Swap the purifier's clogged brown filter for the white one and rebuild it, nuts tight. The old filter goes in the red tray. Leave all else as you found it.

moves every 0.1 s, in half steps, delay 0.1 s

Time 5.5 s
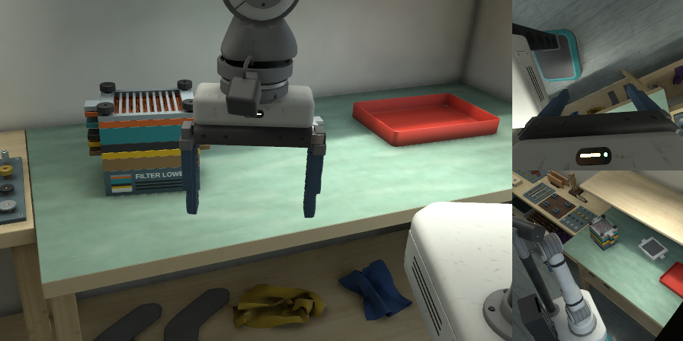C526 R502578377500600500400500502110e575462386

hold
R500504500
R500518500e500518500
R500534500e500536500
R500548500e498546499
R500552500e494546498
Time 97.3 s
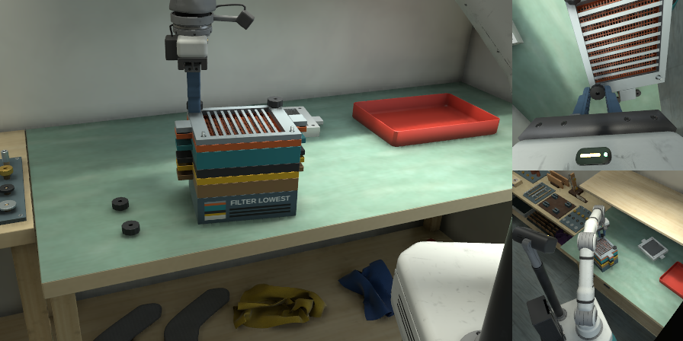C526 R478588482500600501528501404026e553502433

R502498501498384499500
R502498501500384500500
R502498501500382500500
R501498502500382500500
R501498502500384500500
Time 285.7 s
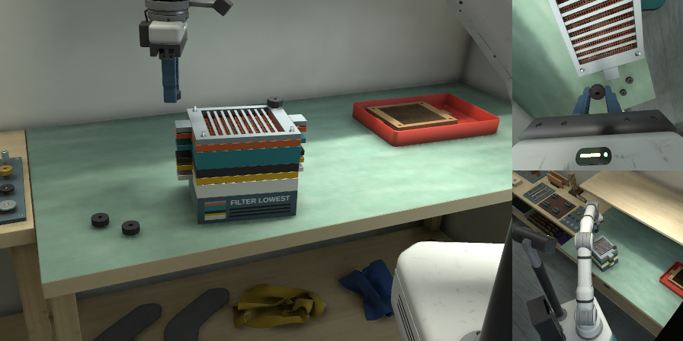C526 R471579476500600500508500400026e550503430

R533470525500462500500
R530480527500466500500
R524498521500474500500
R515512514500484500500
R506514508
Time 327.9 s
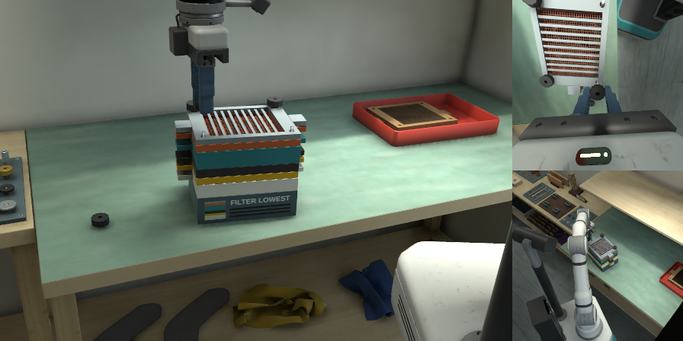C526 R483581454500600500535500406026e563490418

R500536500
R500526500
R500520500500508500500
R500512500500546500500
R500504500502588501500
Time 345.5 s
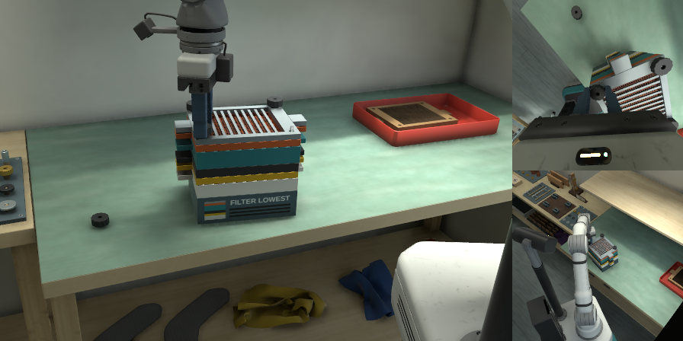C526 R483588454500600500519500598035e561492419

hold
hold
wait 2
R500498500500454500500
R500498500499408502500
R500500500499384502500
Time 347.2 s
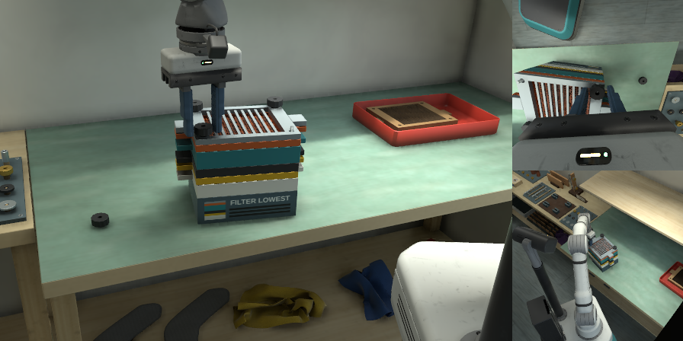C526 R483588454500600500419500441035e561492419

R500500500500384500500
R499500502500382500500
R500500500500382500500
R502500501500382500500
R500500500500382500500
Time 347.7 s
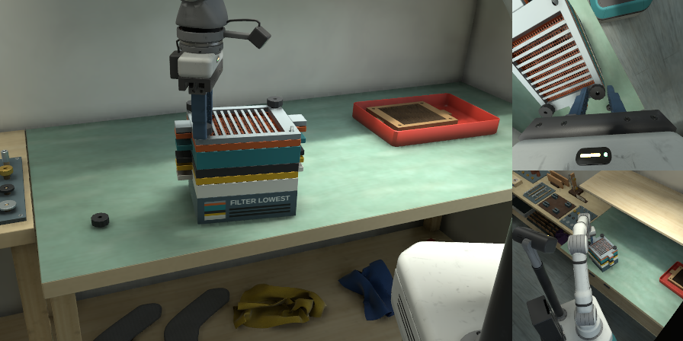C526 R484588454500600500510500400035e561492419

R500498500498382501500
R500500500498382501500
R502500501499382502500
R500500500502382501500
R500498500500382500500
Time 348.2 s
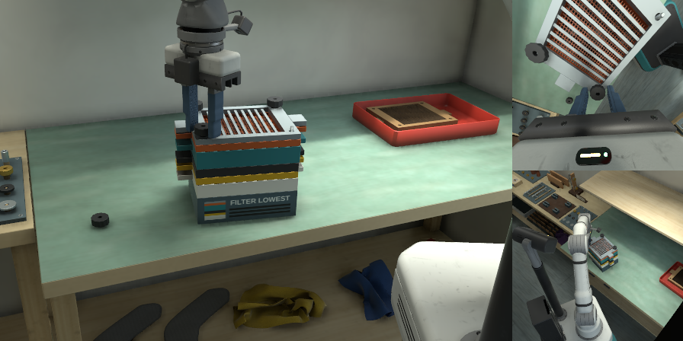C526 R484588454500600500591500459035e561492419

R500500500500384500500
R500500500499384502500
R500500500499382502500
R500498500498382499500
R500500500500390500500
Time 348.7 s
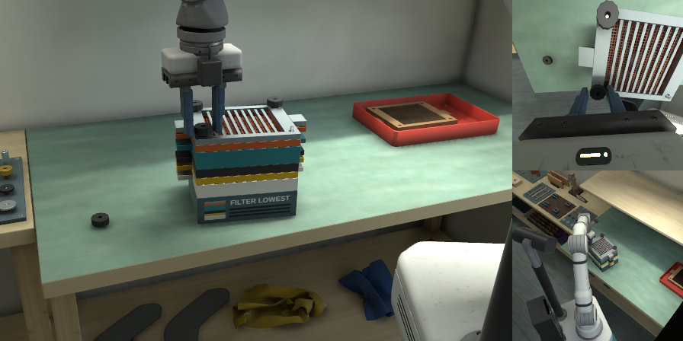C526 R484588454501600500582500557035e561492419

R500500500499428502500
hold
hold
R500500500500500500483
hold
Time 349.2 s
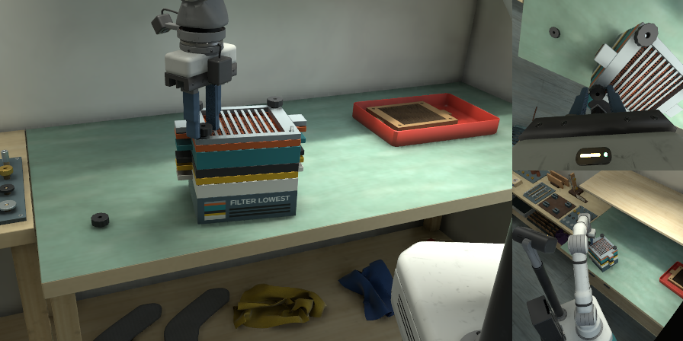C526 R484588454500600500560500580035e561492419

hold
hold
hold
hold
R500500500501546498500
R500500500501594498500
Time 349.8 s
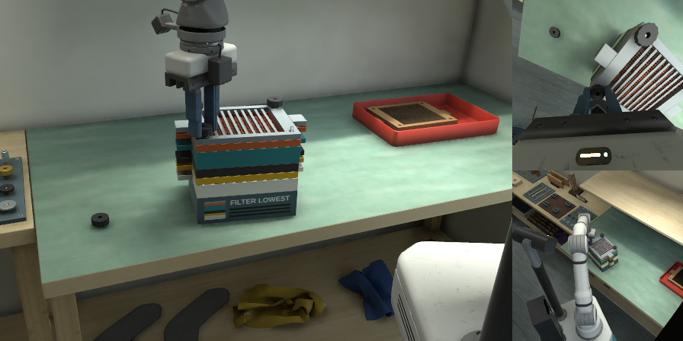C526 R484588454500600500561500579027e561492419

R500500500501616498500
R500500500501616498500
R500500500501618498500
R500500500501618498500
R500500500501618498500
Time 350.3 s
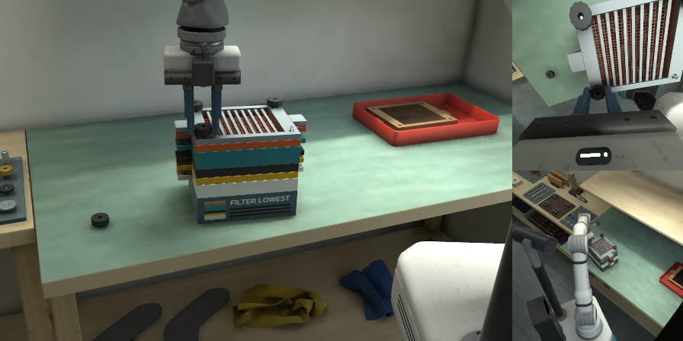C526 R484588454500600499599500489027e561492419

R500500500501618498500
R500500500501618496500
R500500500501618496500
R500500500501618498500
R500500500498618499500
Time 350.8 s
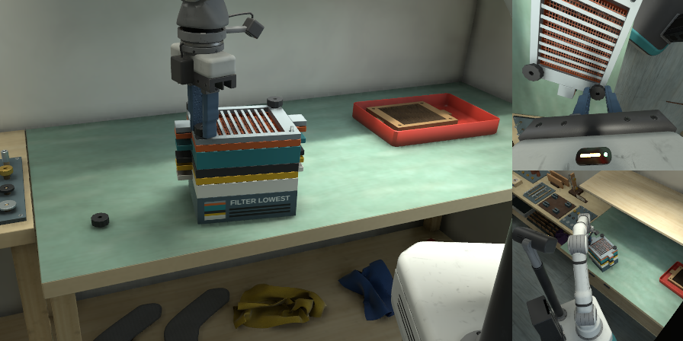C526 R484588454500600500541500409027e561492419

R500500500498618499500
R500500500500618500500
R500500500501618498500
R500500500501618498500
R500500500500618500500
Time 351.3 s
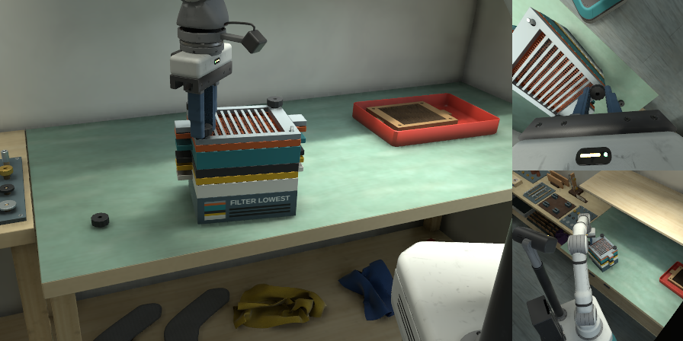C526 R484588454500600500442500419027e561492419

R500500500500618500500
R500500500501618498500
R500500500501618498500
R500500500501618498500
R500500500501618498500
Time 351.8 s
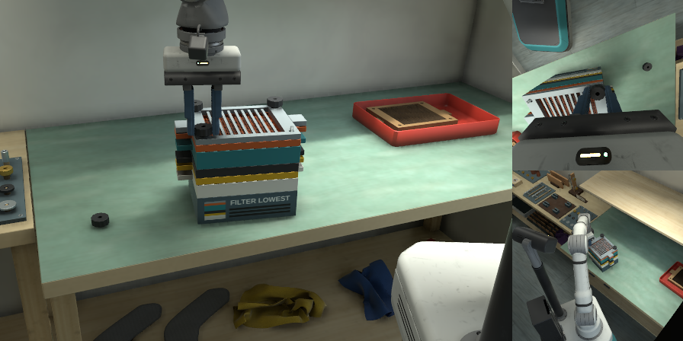C526 R484588454500600500400500509026e561492419

R500500500501618498500
R500500500501618498500
R500500500501618498500
R500500500501616498500
R500500500501616498500
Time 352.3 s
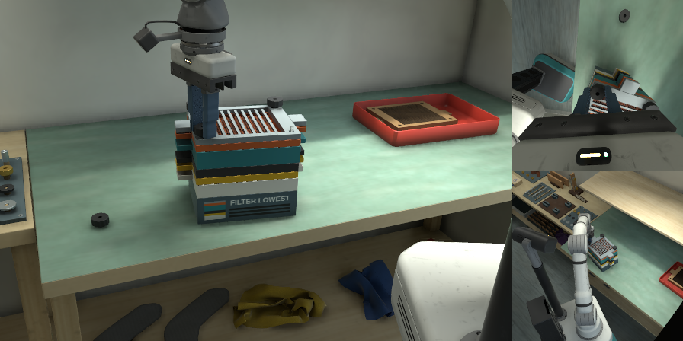C526 R484588454500600500458500591026e561492419

R500500500501610498510
R500500500501572498509
R500500500500530500500
hold
hold
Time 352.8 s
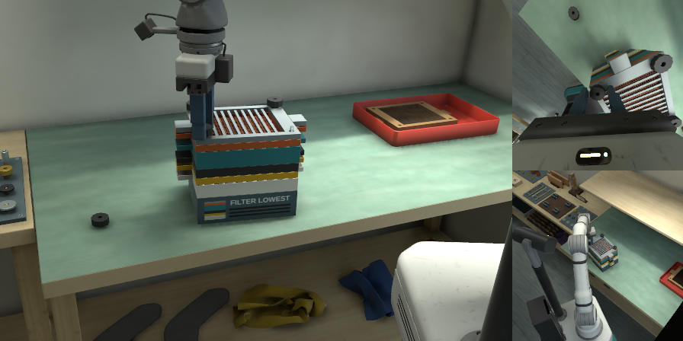C526 R484588454500600500520500598035e561492419

hold
hold
hold
R500498500500454500500
R500500500500408500500
R500500500500384500500
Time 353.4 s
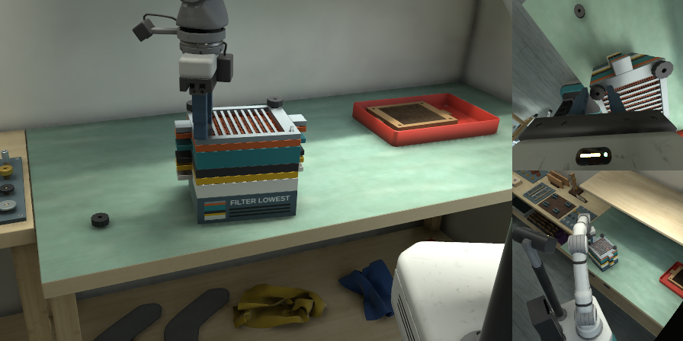C526 R484588454500600500489500599035e561492419

R500500500498382499500
R500498500498382499500
R500500500499382502500
R500500500499382502500
R500500500500382500500
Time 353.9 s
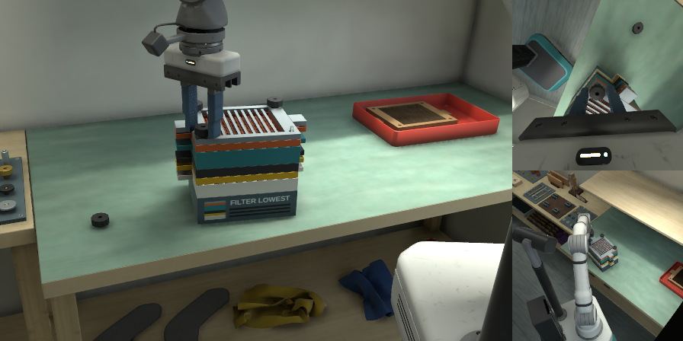C526 R484588454500600500408500540035e561492419

R500500500500382500500
R500500500500382500500
R502498501499382502500
R500500500498382501500
R500500500498384499500
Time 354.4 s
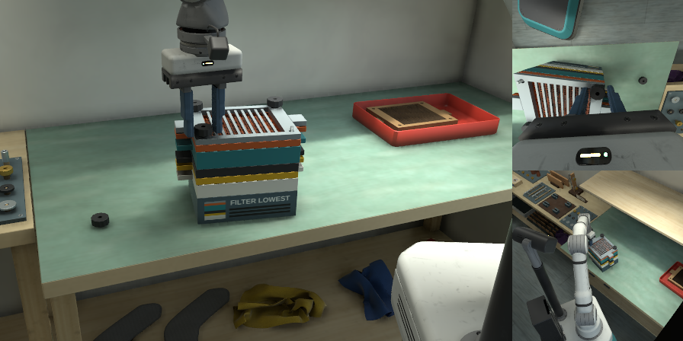C526 R484588454500600500419500441035e561492419

R500500500500384500500
R500500500500382500500
R501498498499382502500
R500500500499382502500
R500500500499382502500
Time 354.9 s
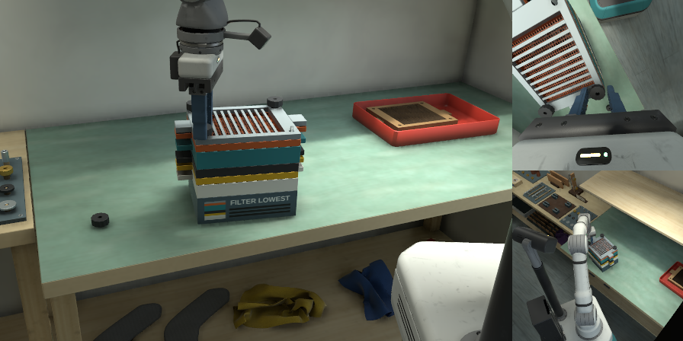C526 R483588454500600499510499400035e561492419

R502500501500382500500
R500500500500382500500
R500498500500382500500
R500498500499382502500
R500500500499382502500
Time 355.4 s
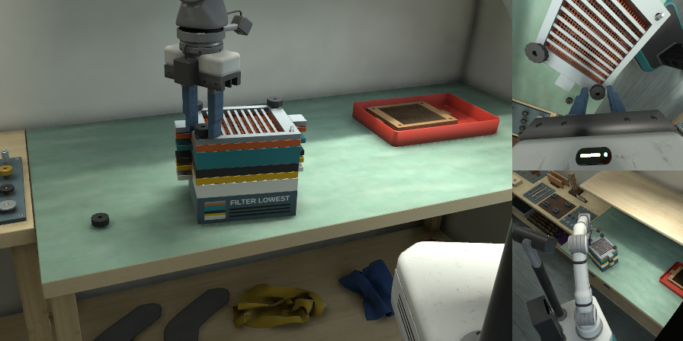C526 R484588454500600499591499459035e561492419

R500500500499384502500
R500500500500384500500
R500500500500382500500
R500500500499382502500
R500500500499390502500
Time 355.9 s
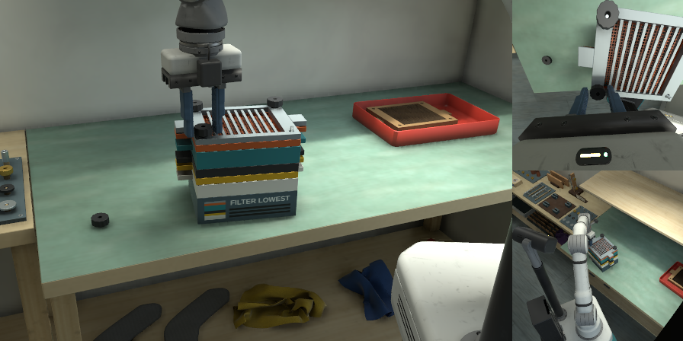C526 R483588454501600500582500558035e561492419

R502498501500428500500
hold
hold
R500500500500500500465
hold
hold
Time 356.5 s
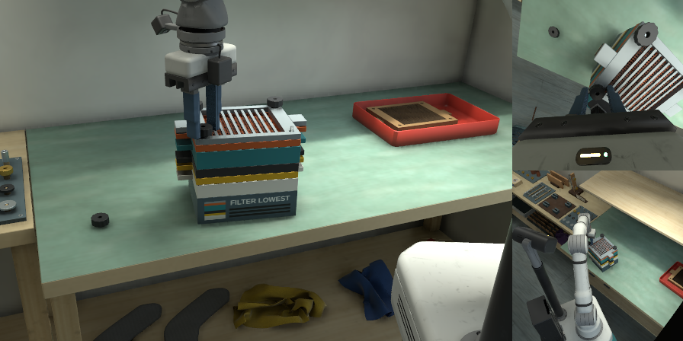C526 R484588454501600500559500580035e561492419

hold
R500500500
hold
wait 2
R500500500500546500500
R500500500500592500500
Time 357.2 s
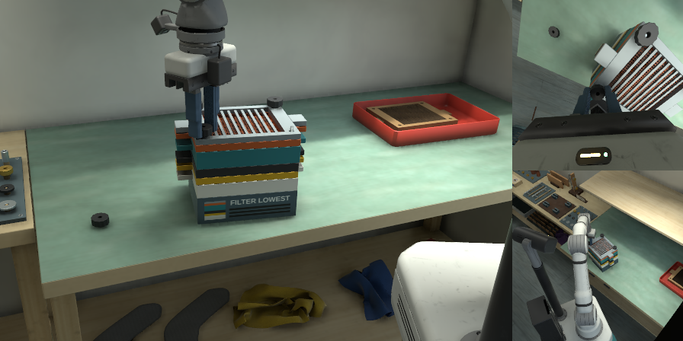C526 R484588454501600500561500579026e561492419

R500500500500616500500
R500500500500616500500
R500500500501616498500
R500500500501616498500
R500500500501618498500
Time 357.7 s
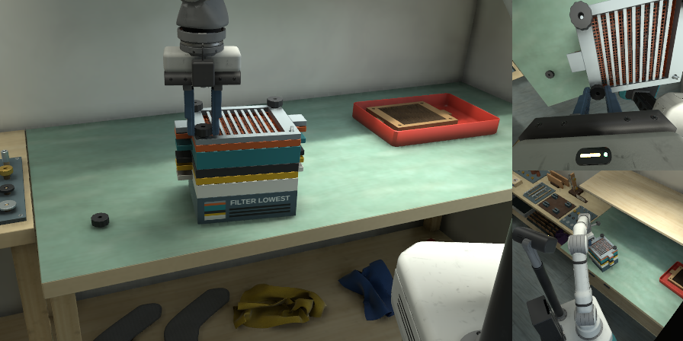C526 R484588454500600499600500491026e561492419

R500500500501618498500
R500500500501618498500
R500500500501616498500
R500500500499616498500
R500500500499618498500
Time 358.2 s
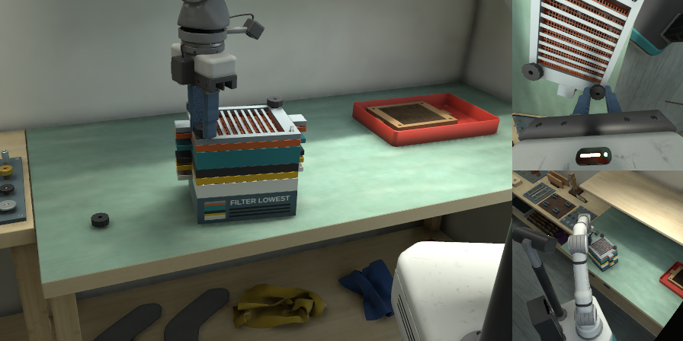C526 R484588454499600500543500410026e562491419

R500500500499618498500
R500500500499616498500
R500500500499616498500
R500500500499618498500
R500500500499618498500
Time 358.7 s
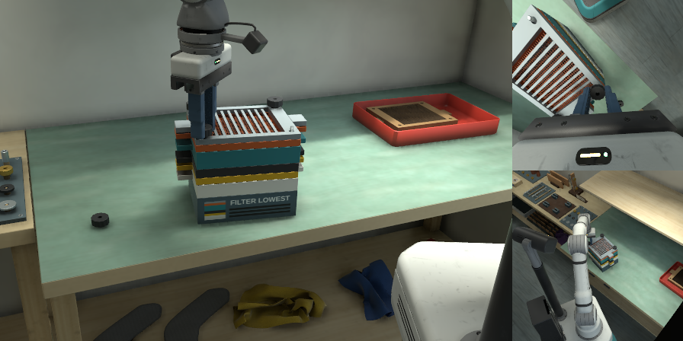C526 R484588454500600500444500417026e561492419

R500500500500618500500
R500500500500616500500
R500500500501614498500
R500500500501596498500
R500500500501578498500
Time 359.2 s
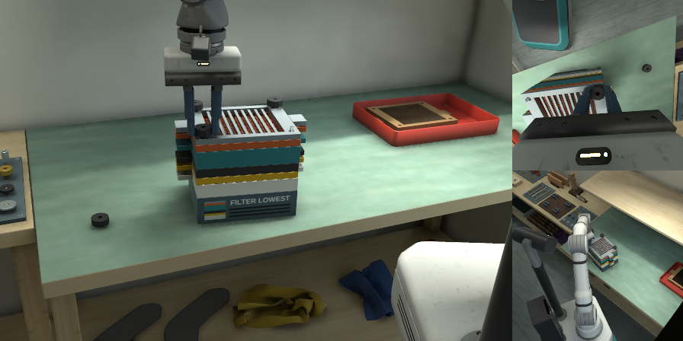C526 R484588454500600500400500504026e561492419

R500500500501568498500
R500500500501568498500
R500500500501568498500
R500500500501566498500
R500500500501566498500
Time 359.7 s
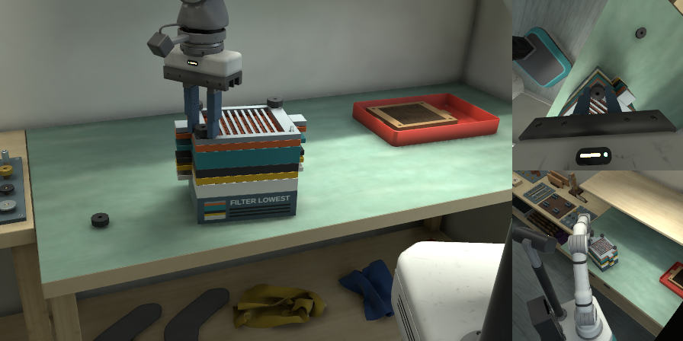C526 R484588454500600500420500560026e561492419

R500500500501568498500
R500500500500568500500
R500500500500568500500
R500500500500568500500
R500500500500564500500
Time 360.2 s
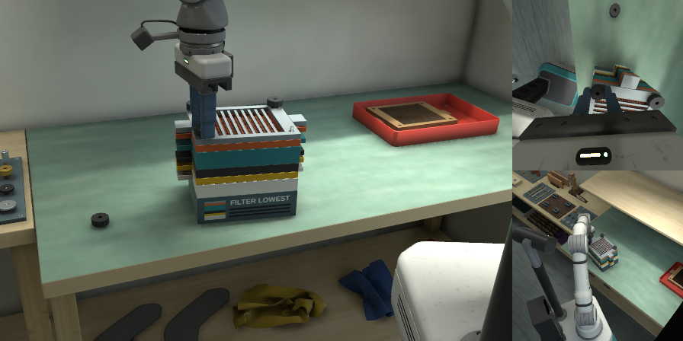C526 R484588454500600500465500594026e561492419

R500500500500544500500
hold
hold
hold
R500500500500502500516
hold
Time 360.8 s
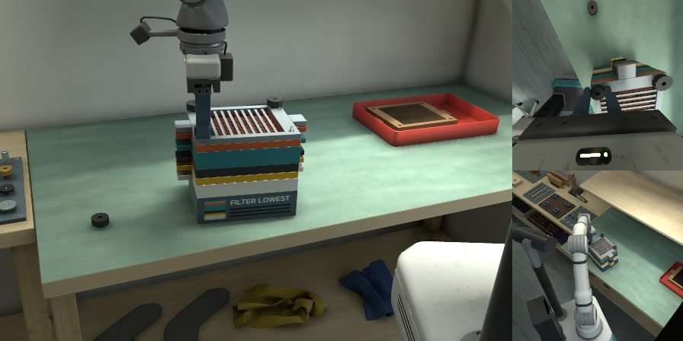C526 R484588454500600500488500599026e561492419

hold
hold
hold
hold
R498486499
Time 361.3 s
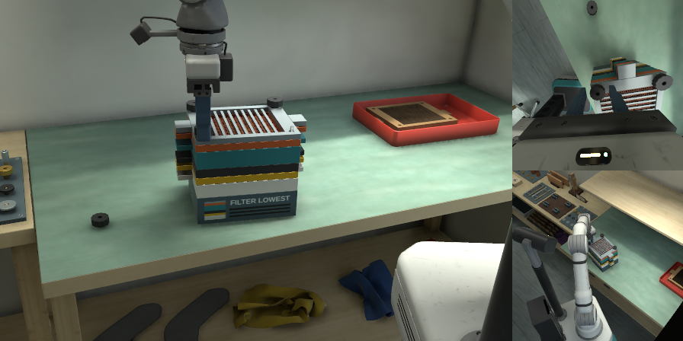C526 R484588454500600500489500599042e561492419

R494464498500496500500
R484458498500484500500
R472476495500472500500
R462500494500464500500
R462514494500462500500
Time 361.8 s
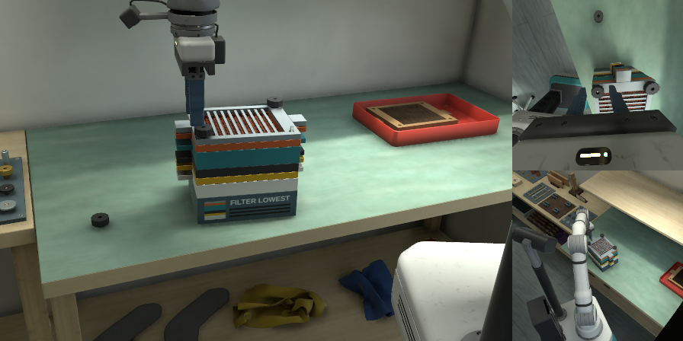C526 R478582453500600500472500596042e559493419

R464520495500460500500
R466526495500460500500
R468528496500462500500
R468526496500462500500
R468526496499462502500
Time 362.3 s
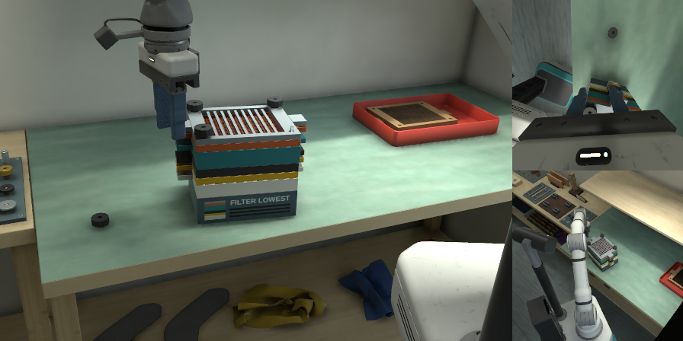C526 R470588452501600500441500581042e551499420

R468528496499462502500
R470528496500462500500
R470530496500462500500
R470530496500460500500
R470530496499460502500
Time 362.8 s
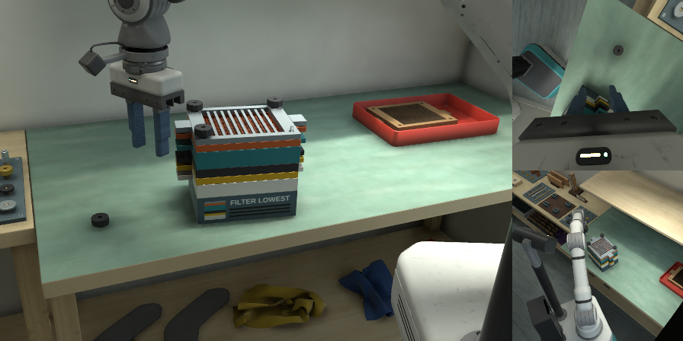C526 R462596451501600500417500556042e543505421

R470530496500462500500
R469530498500462500500
R471530499500462500500
R472530497499462502500
R472530497499462502500
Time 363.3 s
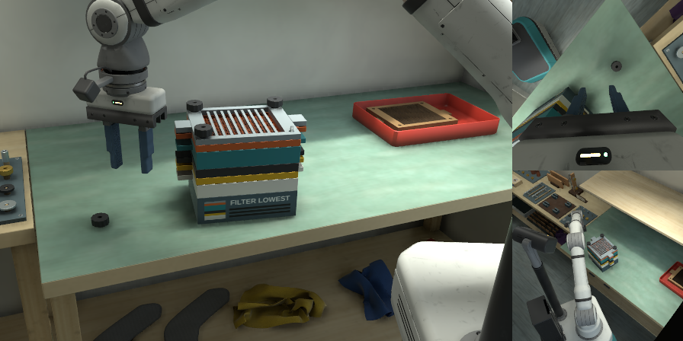C526 R454604450500600500403500524042e536513422

R472532497500462500500
R473534499500462500500
R474532497500460500500
R472532497499460502500
R472532497499462502500
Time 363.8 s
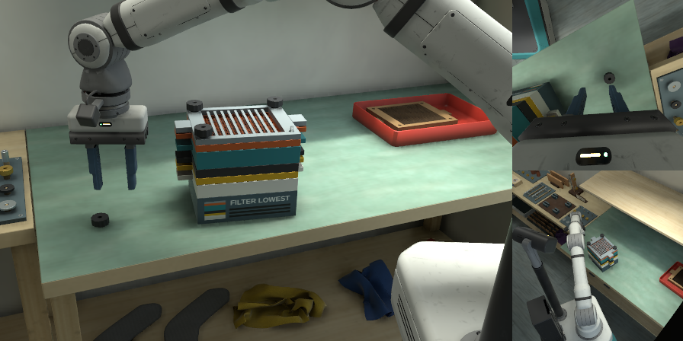C526 R447612449500600500401500489042e530521422

R474532497500464500500
R476530498500466500500
R482532499500472500500
R487532501500482500500
R494526500500490500500
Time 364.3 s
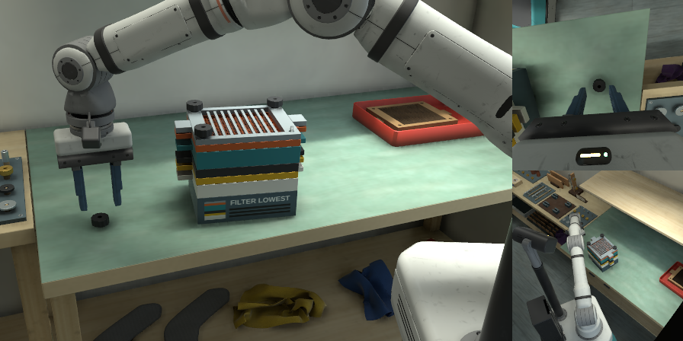C526 R441620449500600500407500464042e525530423

hold
hold
R500498500
hold
R500506500
R499516502
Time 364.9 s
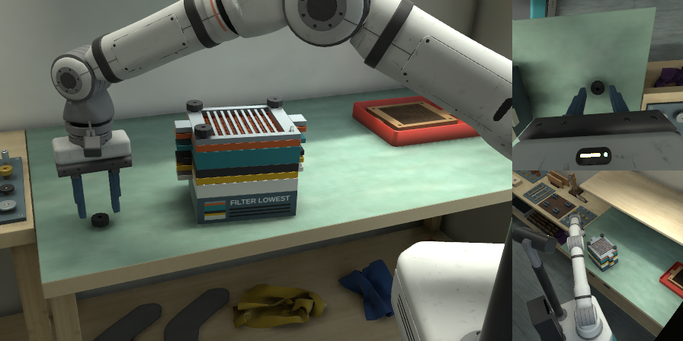C526 R441622449500600500408500462042e524531423

R499524502
R499524502
R500518500
hold
hold
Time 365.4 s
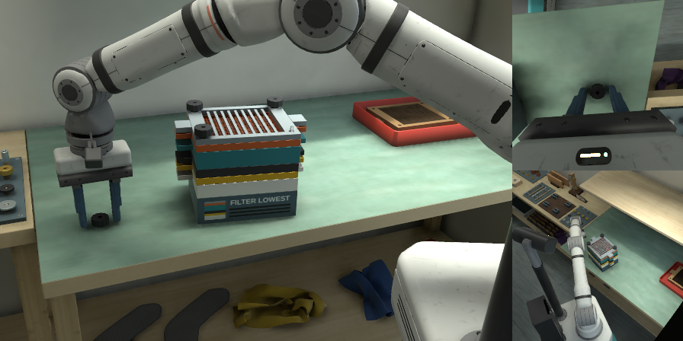C526 R441627449500600500408500462042e523534423

R500498500499500502476
hold
hold
hold
hold
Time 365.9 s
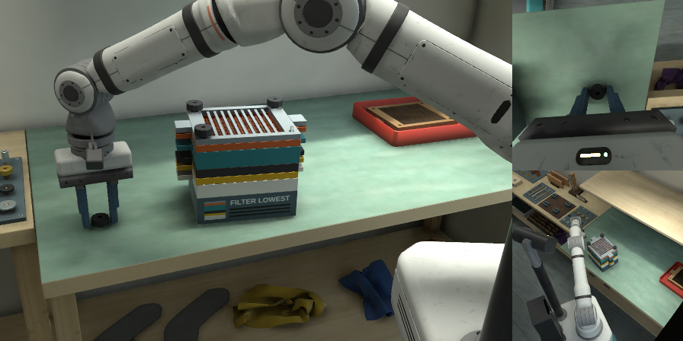C526 R441627449499600500408499462027e523533423

hold
hold
hold
R506474500500496500490
R515446500500490500500
R529428501500480500500
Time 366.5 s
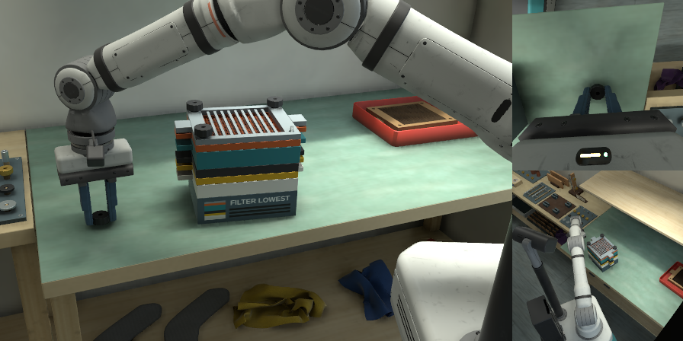C526 R442622449499600500409499459026e525529423

R543428501500470500500
R553428502501464498500
R556426500501462498500
R553428502500462500500
R553430502500462500500
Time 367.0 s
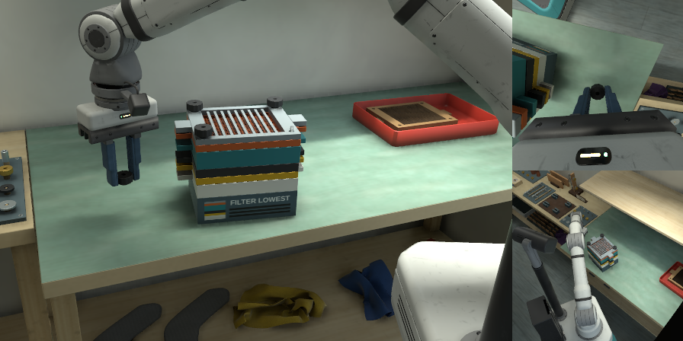C526 R455604450499600500425500433026e537512421

R553428502500462500500
R553430502501462498500
R555432502501462498500
R559436503500462500500
R561444506498462499500
